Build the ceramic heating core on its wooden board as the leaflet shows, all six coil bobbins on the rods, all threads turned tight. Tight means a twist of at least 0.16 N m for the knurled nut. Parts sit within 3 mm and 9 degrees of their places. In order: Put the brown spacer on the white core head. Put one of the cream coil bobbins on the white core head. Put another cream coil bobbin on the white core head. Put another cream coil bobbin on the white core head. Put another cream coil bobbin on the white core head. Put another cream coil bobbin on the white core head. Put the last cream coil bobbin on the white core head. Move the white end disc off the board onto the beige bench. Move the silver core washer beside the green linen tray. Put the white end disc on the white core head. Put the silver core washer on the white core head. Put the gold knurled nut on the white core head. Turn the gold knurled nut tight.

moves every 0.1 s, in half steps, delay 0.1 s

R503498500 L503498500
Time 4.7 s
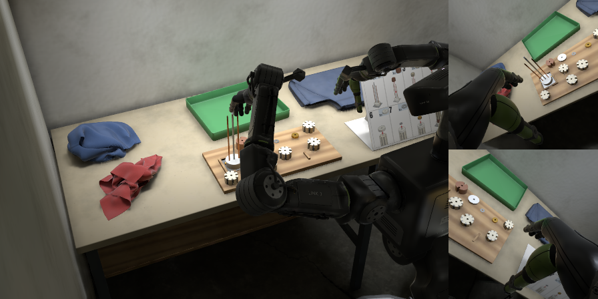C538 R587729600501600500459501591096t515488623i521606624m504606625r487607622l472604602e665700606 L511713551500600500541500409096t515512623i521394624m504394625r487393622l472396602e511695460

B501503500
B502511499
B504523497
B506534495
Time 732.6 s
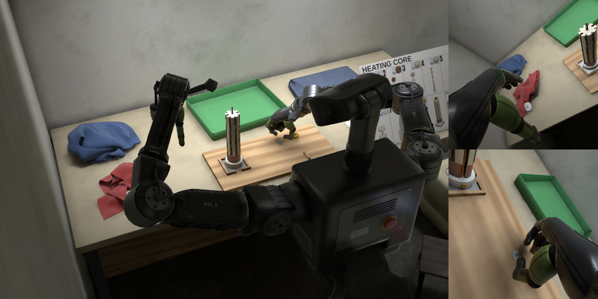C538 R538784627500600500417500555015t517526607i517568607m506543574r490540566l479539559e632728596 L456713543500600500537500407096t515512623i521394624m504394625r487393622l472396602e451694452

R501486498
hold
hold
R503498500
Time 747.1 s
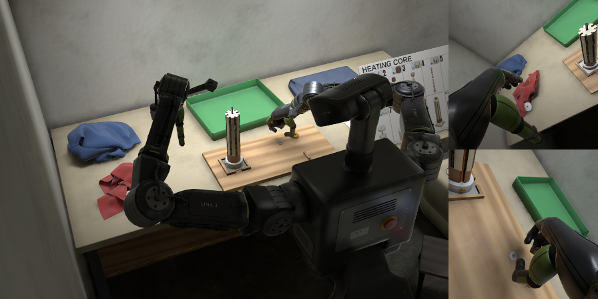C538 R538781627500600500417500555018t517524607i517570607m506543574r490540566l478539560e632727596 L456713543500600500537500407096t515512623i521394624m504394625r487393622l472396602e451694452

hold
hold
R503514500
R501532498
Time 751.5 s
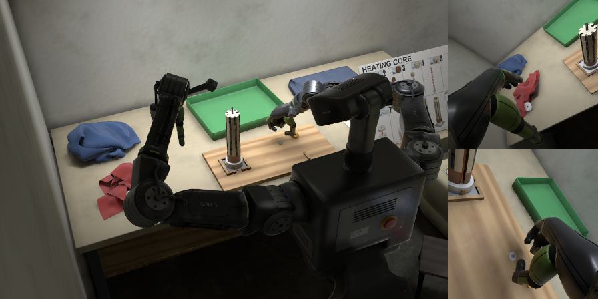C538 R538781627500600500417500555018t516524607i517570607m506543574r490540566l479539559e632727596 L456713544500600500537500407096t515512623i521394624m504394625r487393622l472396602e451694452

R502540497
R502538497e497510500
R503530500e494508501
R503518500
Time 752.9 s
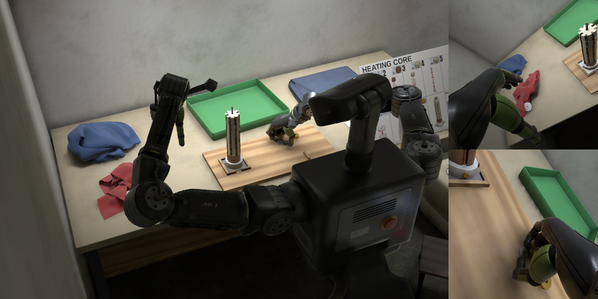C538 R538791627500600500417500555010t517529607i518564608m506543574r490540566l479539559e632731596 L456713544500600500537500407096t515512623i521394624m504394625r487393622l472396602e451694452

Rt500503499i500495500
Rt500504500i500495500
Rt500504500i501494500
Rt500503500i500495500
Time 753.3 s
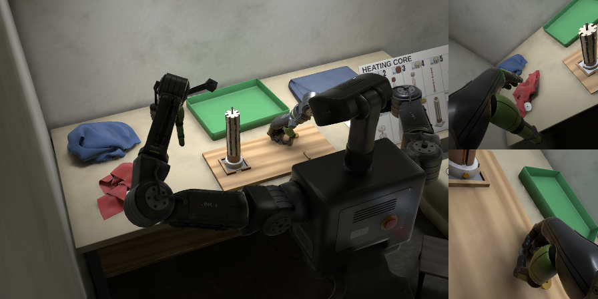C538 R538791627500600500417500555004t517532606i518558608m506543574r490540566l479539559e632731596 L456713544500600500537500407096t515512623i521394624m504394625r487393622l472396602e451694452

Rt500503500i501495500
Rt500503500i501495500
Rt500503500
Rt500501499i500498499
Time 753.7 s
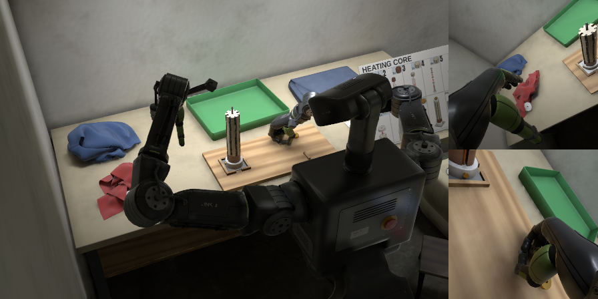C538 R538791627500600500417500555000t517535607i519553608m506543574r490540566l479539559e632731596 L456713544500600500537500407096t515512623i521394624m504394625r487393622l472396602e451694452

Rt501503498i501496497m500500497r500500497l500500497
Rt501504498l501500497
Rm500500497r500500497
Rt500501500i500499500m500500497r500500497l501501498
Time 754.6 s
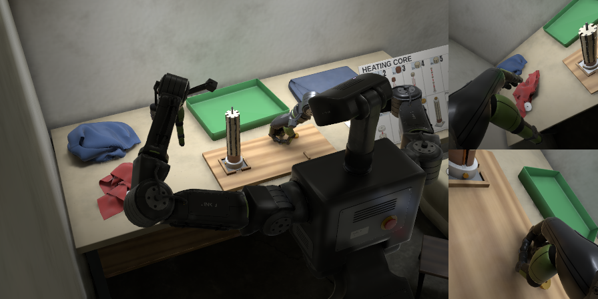C538 R538790627500600500417500555000t518537606i520552607m506543569r490540561l479540555e632730596 L456713544500600500537500407096t515512623i521394624m504394625r487393622l472396602e451694452

R501462498t499488501i497516500m500501505r500500504l500500503
R501464498m500500502r500500502l500500502
R501468498m500500501r500500502l500500502
R504480498i500501500
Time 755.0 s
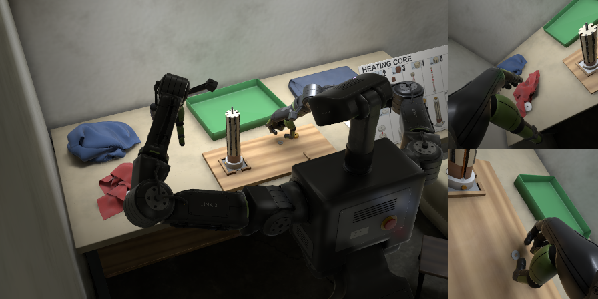C538 R538783627500600500417500555016t517525606i517569608m506544574r490540565l479540558e632727596 L456713543500600500537500407096t515512623i521394624m504394625r487393622l472396602e451694452

Rl500499501
hold
R501498498
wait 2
R503514500
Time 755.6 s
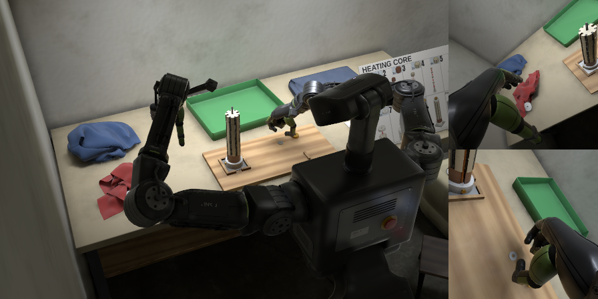C538 R538781627500600500417500555017t517524606i517570608m506543574r490540566l478539560e632726596 L456713544500600500537500407096t515512623i521394624m504394625r487393622l472396602e451694452

R503532500
R503540500
R502538501
R502528501
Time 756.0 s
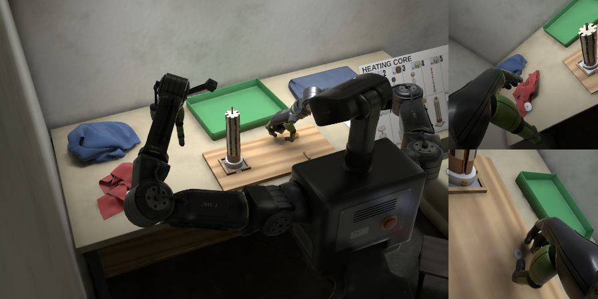C538 R538788627500600500417500555018t517524606i517570608m506543574r490540566l478539560e632730596 L456713544500600500537500407096t515512623i521394624m504394625r487393622l472396602e451694452

R503520500
hold
hold
hold
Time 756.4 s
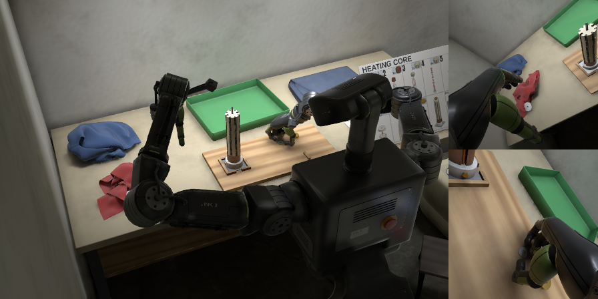C538 R538791627500600500417500555018t517524606i517570608m506543574r490540566l478539560e632732596 L456713543500600500537500407096t515512623i521394624m504394625r487393622l472396602e451694452

Rt501505500i501495500
hold
hold
Ri500495500
Rt500501500i500495500
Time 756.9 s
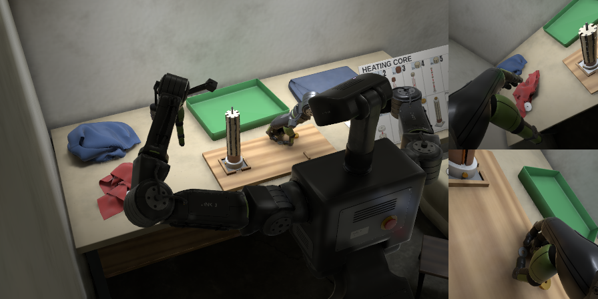C538 R538791627500600500417500555011t518529607i518565608m506543574r490540566l478539560e632732596 L456713544500600500537500407096t515512623i521394624m504394625r487393622l472396602e451694452

Rt499497500i500495500
Ri501495500
Rt500496500i501495500
Rt500498500i501495500
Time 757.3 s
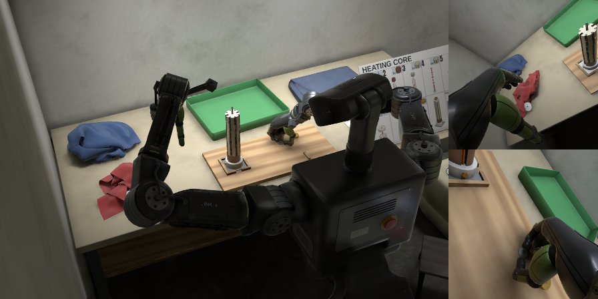C538 R538791627500600500417500555010t517526607i519558608m506543574r490540566l478539560e632732596 L456713544500600500537500407096t515512623i521394624m504394625r487393622l472396602e451694452

Ri500495500
Ri500495500
Rt500501500i500499500
Rt500504499i500498498m500500499r500500499l501500499
Rt500505500i500498500m500501500r500501500l501500500
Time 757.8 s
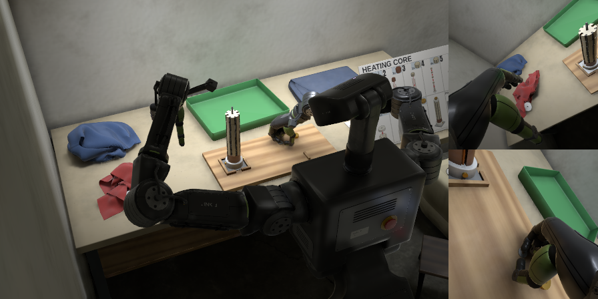C538 R538791627500600500417500555008t517526606i519553608m506543574r490540566l478539560e632732596 L456713544500600500537500407096t515512623i521394624m504394625r487393622l472396602e451694452

Rt500505500
Rt500505500m500500501
Rt500505500
Rt500505500
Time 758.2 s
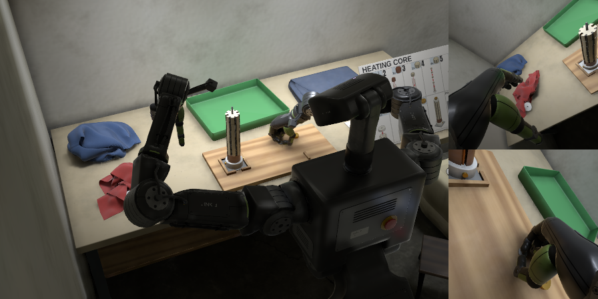C538 R538791627500600500417500555000t517533606i519552608m506543574r490541566l479539560e632732596 L456713544500600500537500407096t515512623i521394624m504394625r487393622l472396602e451694452

Rt500505500
Rt500505500
Rt500505500r500499500
Rt500505500
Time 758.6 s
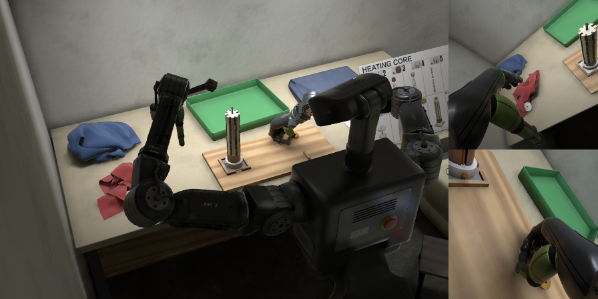C538 R538791627500600500417500555000t517538607i519552608m506543574r490541566l479539560e632732596 L456713544500600500537500407096t515512623i521394624m504394625r487393622l472396602e451694452

Rt500500499i500499499
Rt501502498i501496498m500500498r500500498l500500499
Ri501496498m500500497r500500497l500500498
R501492498t500501499i500499499m500500498r500500498
R501480498t500494502i499508500l500500499e499482502
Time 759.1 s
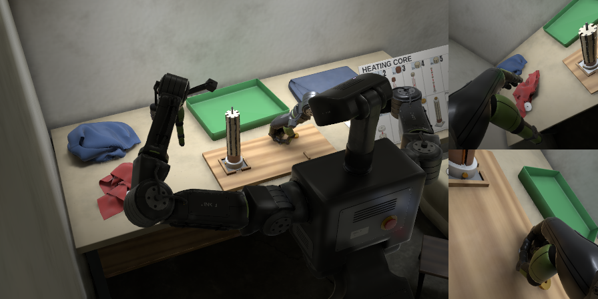C538 R538791627500600500417500555000t517540606i519551608m507543573r490540565l479539559e632732596 L456713544500600500537500407096t515512623i521394624m504394625r487393622l472396602e451694452

R504468498t500488501i498516500m500500502r500500502l500500501
R504460498t500486501i498517500
R503460500i498512500
R501466498t500494501l500500501
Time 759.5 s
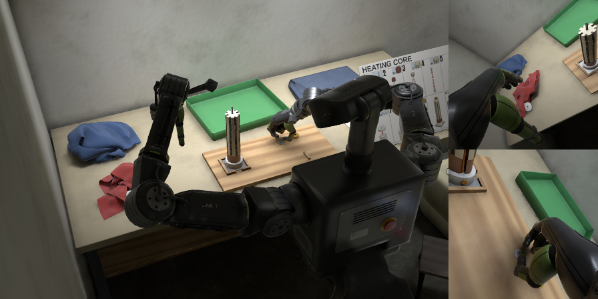C538 R538784627500600500417500555012t517528607i517567608m507543574r491540566l479539559e632727596 L456713543500600500537500407096t515512623i521394624m504394625r487393622l472396602e451694452

R501474498t500497499
R503486500i500501500
R503496500
hold
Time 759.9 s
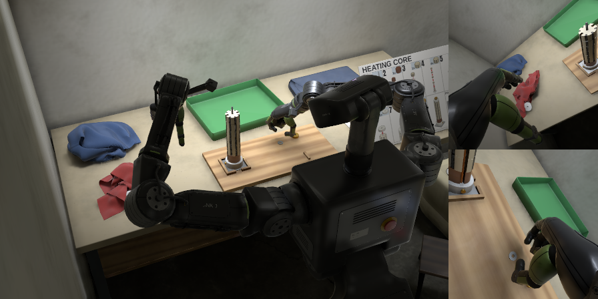C538 R538780627500600500417500555018t517524606i517570608m507543574r490540566l479539559e632726596 L456713544500600500537500407096t515512623i521394624m504394625r487393622l472396602e451694452

hold
R501516498
R501532498
R501540498
R501538498
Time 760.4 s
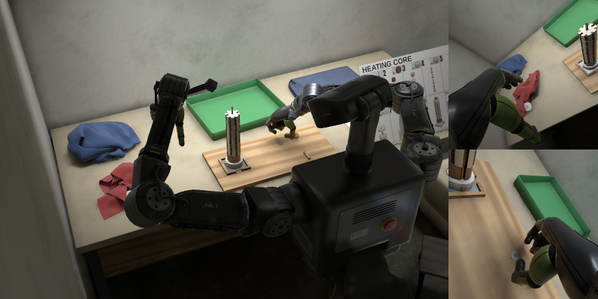C538 R538785627500600500417500555018t517523606i517570608m507543574r490540566l479539559e632729596 L456713543500600500537500407096t515512623i521394624m504394625r487393622l472396602e451694452

R501530498
R503518500
R503508500
hold
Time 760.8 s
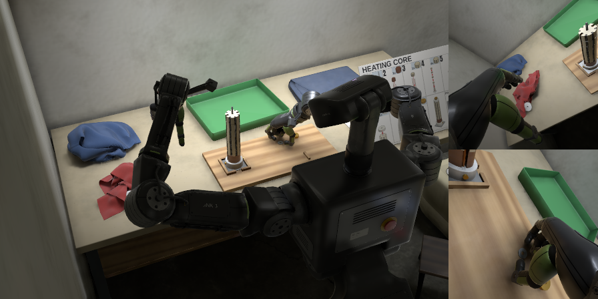C538 R537791627500600500417500555018t517523606i517570608m507543574r490540566l479539559e631732596 L456713544500600500537500407096t515512623i521394624m504394625r487393622l472396602e451694452

hold
Rt500505500i500495500
hold
Ri501495500
Ri501495500
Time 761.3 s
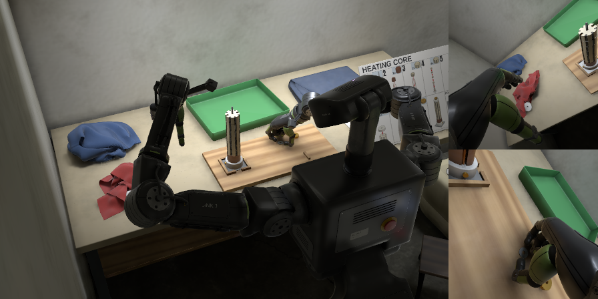C538 R537791627500600500417500555012t517527606i517566608m507543574r490540566l479539559e631732596 L456713544500600500537500407096t515512623i521394624m504394625r487393622l472396602e451694452

Rt500501500i501495500
Rt500502500i500495500
Rt500503500i500495500
Rt500504500i500495500
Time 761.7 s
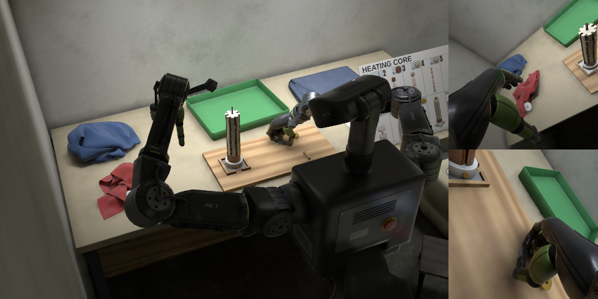C538 R537791627500600500417500555007t517530606i518561608m507543574r490540566l479539559e631732596 L456713544500600500537500407096t515512623i521394624m504394625r487393622l472396602e451694452

Rt500504500i500495500
Rt500504500i500495500
Rt500503500i500495500
Rt500503500i500495500
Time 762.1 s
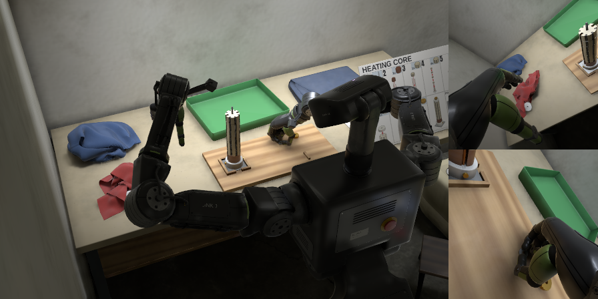C538 R537791627500600500417500555000t517534606i519555608m507543574r490540566l479539559e631732596 L456713544500600500537500407096t515512623i521394624m504394625r487393622l472396602e451694452

Rt500503500i500497500
Rt500501499i500498499
Rt501503498i501496498m500500497r500500498l500501498
Rt501503498r500500497l501500497
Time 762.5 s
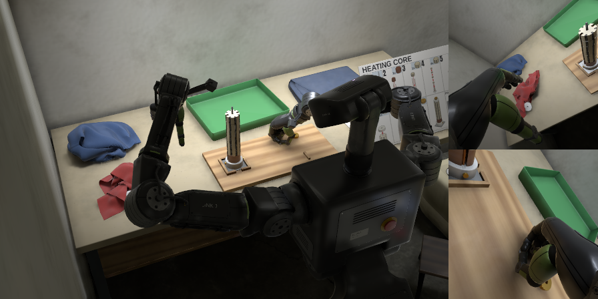C538 R537791627500600500417500555000t517537606i519551607m507543573r490540566l479539559e631732596 L456713544500600500537500407096t515512623i521394624m504394625r487393622l472396602e451694452

Ri501496498m500500497l501500497
Rt500502500i500499499m500500497r500500497l501501497
Rm500500497r500500497l500500498
R503496500
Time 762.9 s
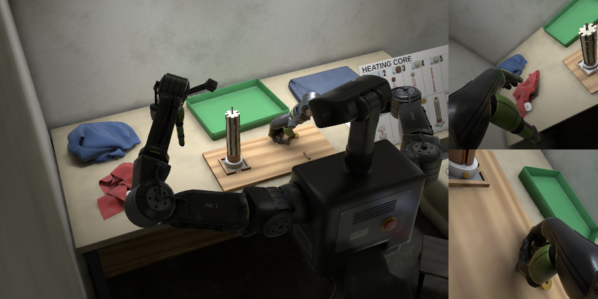C538 R537791627500600500417500555000t518538606i520550607m507543569r491540562l479540555e631732596 L456713544500600500537500407096t515512623i521394624m504394625r487393622l472396602e451694452

R503484500t500498500i500504500m499500500r499500500l500500501
R503472500t499493499i498513501m500500502r499500503l500500502
R502464497t499489500i497519501m500501504r500501504l500499503
R502462497t500488502m500501504
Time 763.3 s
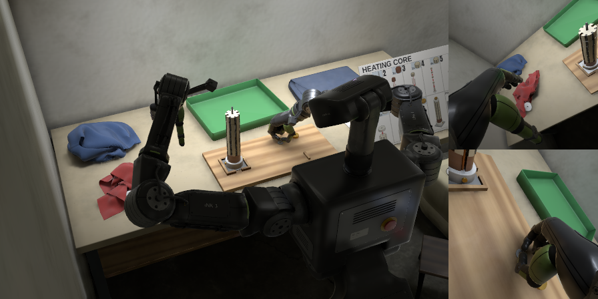C538 R538787627500600500417500555005t517532605i518561608m507543570r490540563l479539557e632730596 L456713544500600500537500407096t515512623i521394624m504394625r487393622l472396602e451694452

R501464498t500491503i499509500m500500502r500500502l500500502
R503468500t500495501m500500503r500500502e497478500
R503480500
Rl500500501
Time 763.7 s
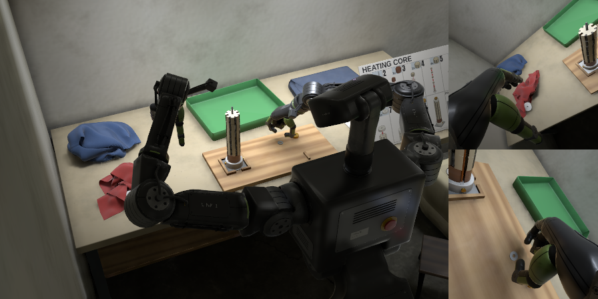C538 R538781627500600500417500555018t517524607i517570608m507544573r490540566l478539559e632727596 L456713544500600500537500407096t515512623i521394624m504394625r487393622l472396602e451694452

hold
hold
R503514500
R504530498
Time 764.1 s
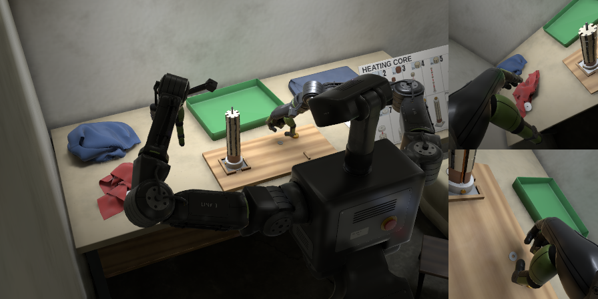C538 R538782627500600500417500555019t517524607i517570608m507544575r490540566l478539560e632726596 L456713543500600500537500407096t515512623i521394624m504394625r487393622l472396602e451694452

R504540498
R503536500
R501528498
R503518500
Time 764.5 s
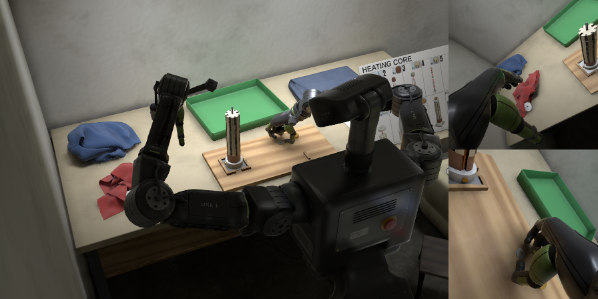C538 R538790627500600500417500555019t517524607i517570608m507544575r490540566l478539560e632731596 L456713544500600500537500407096t515512623i521394624m504394625r487393622l472396602e451694452

R503508500
R503500500
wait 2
Rt500505500i500495500
hold
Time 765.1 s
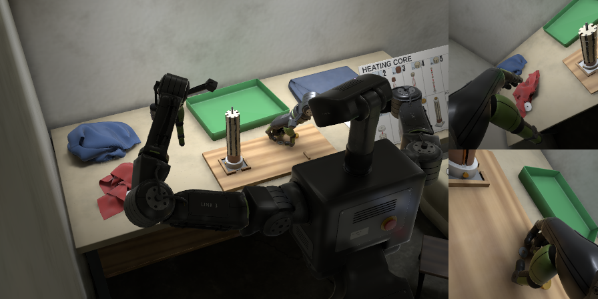C538 R538791627500600500417500555018t517524607i517569608m507544575r490540566l478539560e632731596 L456713544500600500537500407096t515512623i521394624m504394625r487393622l472396602e451694452

Ri501495500
Ri501495500
Rt501501500i501495500
Rt500497500i500495500
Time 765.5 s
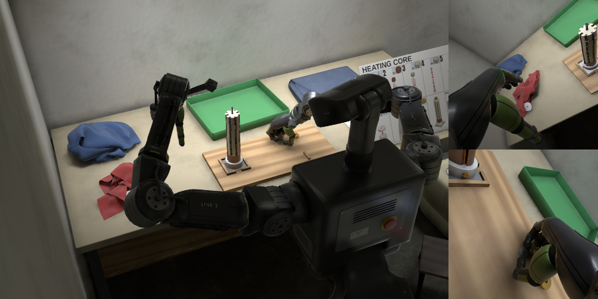C538 R538791627500600500417500555010t517529607i518562608m507544575r490540566l478539560e632731596 L456713544500600500537500407096t515512623i521394624m504394625r487393622l472396602e451694452

Ri500495500
Ri500495500
Ri501495500
Ri501495500
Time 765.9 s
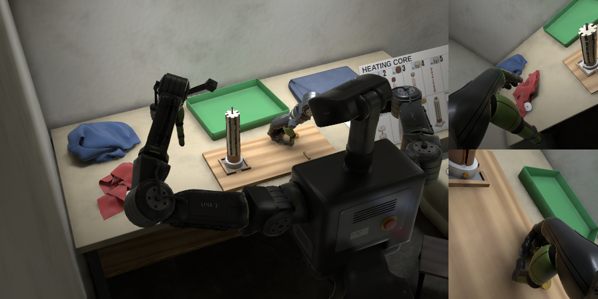C538 R538791627500600500417500555010t517526607i518557608m507544575r490540566l478539560e632731596 L456713544500600500537500407096t515512623i521394624m504394625r487393622l472396602e451694452

Ri501495500
Rt500502499i500499499m500500499
Rt500506499i500497498m500500497r500500497l501501498
Rt501505500i500498500m499500500r499500500l501500500
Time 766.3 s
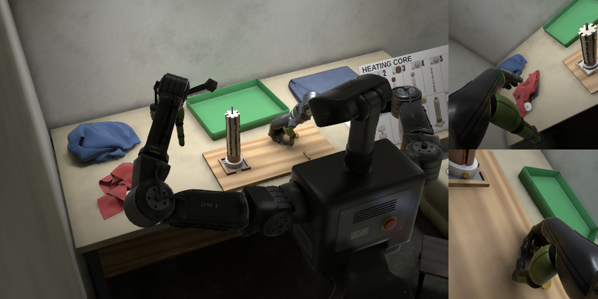C538 R538791627500600500417500555006t517528606i519553607m507544574r490540566l478539559e632731596 L456713544500600500537500407096t515512623i521394624m504394625r487393622l472396602e451694452

Rt500505500m500500501
Rt500505500r500500501
Rt500505500
Rt500505500
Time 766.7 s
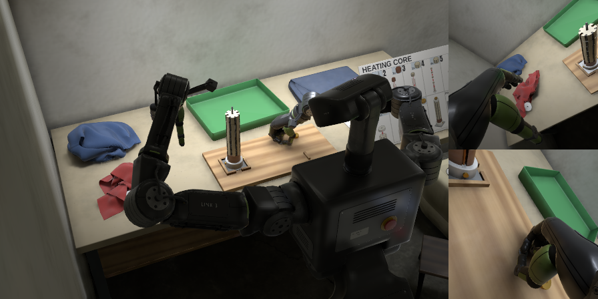C538 R538791627500600500417500555000t517534606i519551608m507544574r490540566l479539560e632731596 L456713544500600500537500407096t515512623i521394624m504394625r487393622l472396602e451694452

Rt500505500
Rt500504500
Rt500505500
Rt500505500
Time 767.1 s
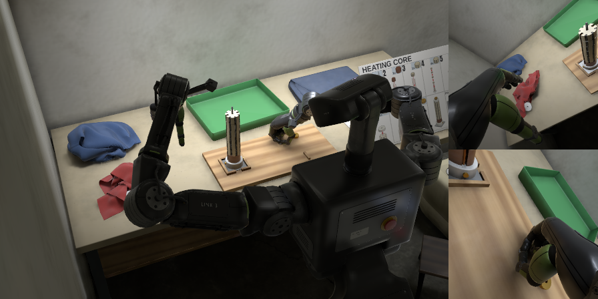C538 R538791627500600500417500555000t517539607i519551608m507544574r490540566l479539560e632731596 L456713544500600500537500407096t515512623i521394624m504394625r487393622l472396602e451694452

Rt500501499i500498499
R503492500t500499499i500500499
R503480500t500493500i499507500
R501468498t500487501i498516500
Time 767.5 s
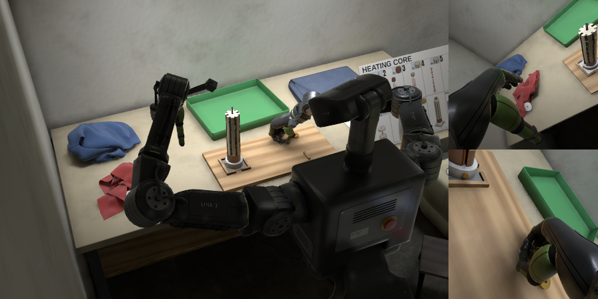C538 R538790627500600500417500555000t517538606i519553608m507544574r490540566l479539560e632731596 L456713544500600500537500407096t515512623i521394624m504394625r487393622l472396602e451694452

R502462497t500486500i498517500
R504462498
R503464500
R501474498
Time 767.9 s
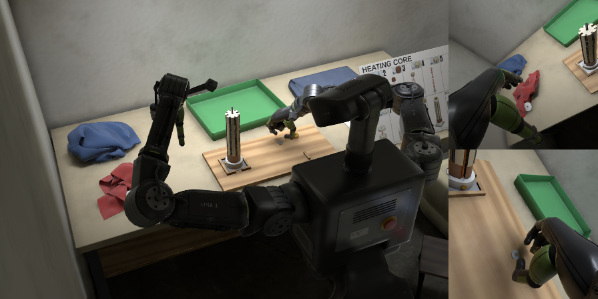C538 R538782627500600500417500555017t517525606i517569608m507544574r490540566l479539560e632727596 L456713543500600500537500407096t515512623i521394624m504394625r487393622l472396602e451694452

R501488498t500499500
hold
hold
R503514500e494500501
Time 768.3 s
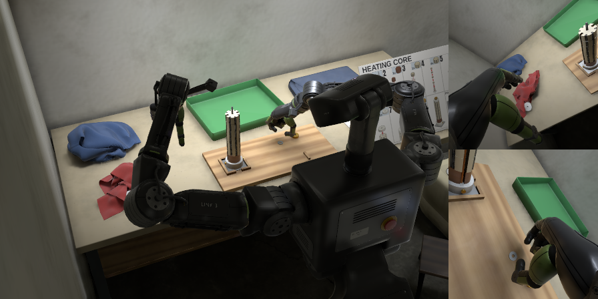C538 R538781627500600500417500555018t517524606i517570608m507544574r490540566l479539560e632727596 L456713544500600500537500407096t515512623i521394624m504394625r487393622l472396602e451694452

R503530500
R502538501
R502538501
R503530500
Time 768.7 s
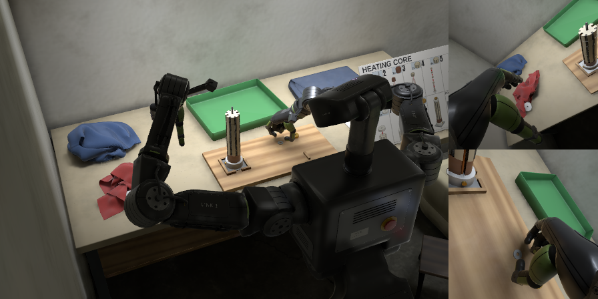C538 R538788627500600500417500555018t517524606i517570608m507544574r490540566l479539560e632730596 L456713544500600500537500407096t515512623i521394624m504394625r487393622l472396602e451694452

R503518500
hold
hold
hold
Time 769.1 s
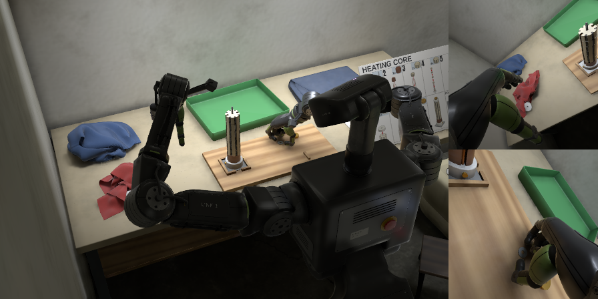C538 R538791627500600500417500555018t517524606i517570608m507544574r490540566l479539560e632731596 L456713543500600500537500407096t515512623i521394624m504394625r487393622l472396602e451694452

hold
Rt500505500i500495500
hold
Ri501495500
Ri501495500
Ri501495500
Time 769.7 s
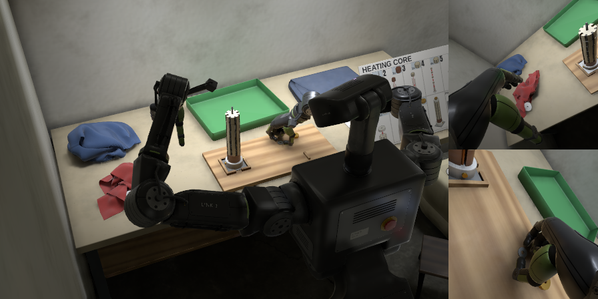C538 R538791627500600500417500555011t517528607i518565608m507544574r490540566l479539560e632731596 L456713544500600500537500407096t515512623i521394624m504394625r487393622l472396602e451694452

Rt500502500i500495500
Rt500503500i500495500
Rt500504500i500495500
Rt501504500i501495500
